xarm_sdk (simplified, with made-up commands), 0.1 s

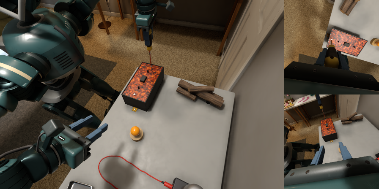R 379 -298 261, 22 79 -57, 96 -28 -1, 46. L 451 114 256, -1 1 -100, -12 -99 -1, 33. Base. Camera 587 -409 628, -22 52 -82, 97 23 -11
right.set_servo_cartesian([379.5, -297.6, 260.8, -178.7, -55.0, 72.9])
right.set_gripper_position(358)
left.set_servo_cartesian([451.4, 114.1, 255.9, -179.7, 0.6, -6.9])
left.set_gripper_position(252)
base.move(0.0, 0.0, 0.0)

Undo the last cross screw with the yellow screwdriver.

right.set_servo_cartesian([379.4, -297.7, 260.9, -178.7, -55.0, 72.9])
left.set_servo_cartesian([452.2, 115.0, 256.0, -180.4, 0.4, -37.9])
left.set_gripper_position(0)
base.move(-0.1, 0.1, 0.0)
